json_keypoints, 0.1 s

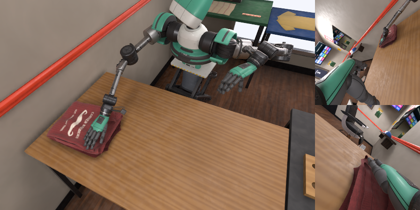R 778 -127 817, 21 4 -98, 97 14 21, 29, tips 56 104 74, 26 143 97, 5 154 102, -17 145 98, -40 123 86. L 360 365 1119, 38 3 -92, -75 59 -29, 96, tips 15 12 123, 21 -106 124, 4 -106 125, -13 -107 122, -28 -104 102. Base. Camera 1077 490 1746, -54 -41 -74, -58 81 -3
{"right": {"points": [752.8, -131.5, 934.5, 754.2, -130.7, 812.0, 802.0, -123.9, 822.6], "thumb": [55.5, 103.9, 74.4], "index": [26.4, 143.2, 96.7], "middle": [4.6, 153.6, 102.1], "ring": [-17.5, 144.9, 97.6], "little": [-39.7, 122.5, 86.1]}, "left": {"points": [314.4, 361.6, 1229.9, 316.6, 399.7, 1102.2, 403.7, 330.9, 1135.9], "thumb": [15.1, 12.0, 122.8], "index": [21.2, -105.9, 124.1], "middle": [4.1, -106.0, 125.4], "ring": [-12.7, -106.8, 121.8], "little": [-28.3, -104.4, 102.2]}, "base": [0.0, 0.0, 0.000]}

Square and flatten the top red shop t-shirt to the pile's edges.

{"right": {"points": [752.3, -131.5, 927.5, 753.6, -130.7, 805.0, 801.0, -124.0, 815.4], "thumb": [55.6, 103.5, 75.0], "index": [26.8, 142.8, 97.1], "middle": [4.6, 152.9, 102.6], "little": [-39.8, 122.9, 85.7]}, "left": {"points": [314.4, 361.5, 1229.8, 316.6, 399.6, 1102.1, 403.7, 330.8, 1135.7], "thumb": [15.2, 12.1, 122.8], "index": [21.1, -105.4, 123.9], "middle": [4.2, -106.2, 125.3], "ring": [-12.6, -106.2, 121.7], "little": [-28.4, -104.5, 101.7]}}
